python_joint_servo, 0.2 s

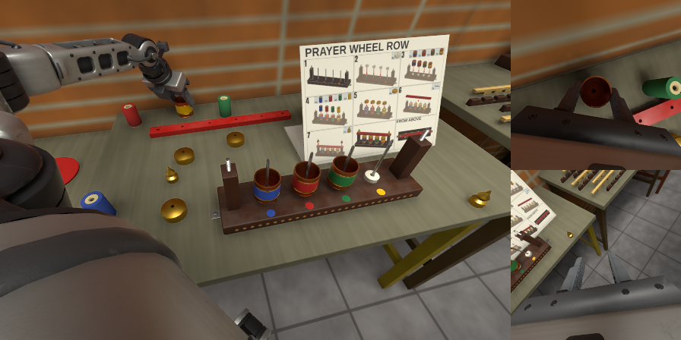R joints 89 93 -62 130 -95 71 32, 413 -339 1017, 70 10 -71, 15 -99 0, 43. L joints 73 84 -83 72 -94 50 10, 467 634 809, 47 18 -87, 35 -94 0, 51. Torso joints 297. Base. Head 38 47. Camera 103 50 1170, 54 43 -73, 62 -78 0
right.servo_j([1.552, 1.625, -1.082, 2.275, -1.660, 1.245, 0.554])
right.gripper.move(0.043)
left.servo_j([1.276, 1.475, -1.450, 1.260, -1.637, 0.880, 0.183])
left.gripper.move(0.051)
torso.move(0.297)
base.move(0.000, 0.000, 0.000)
head.move(0.668, 0.812)

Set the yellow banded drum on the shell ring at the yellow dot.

left.gripper.move(0.048)
